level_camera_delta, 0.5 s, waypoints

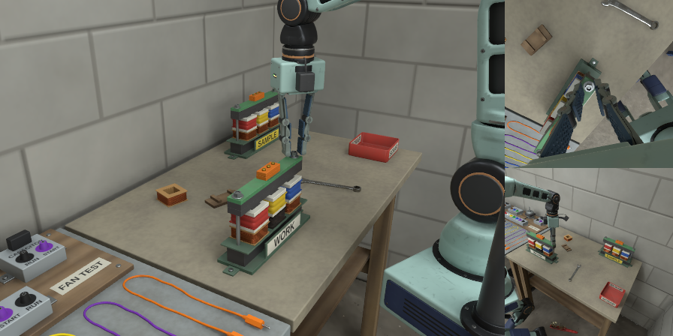R 89 355 926, 0 100 0, 95 0 30, 22. Base. Camera 530, 0 40 91, 100 0 0

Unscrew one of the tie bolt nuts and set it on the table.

R500500500500623500500 B500500500
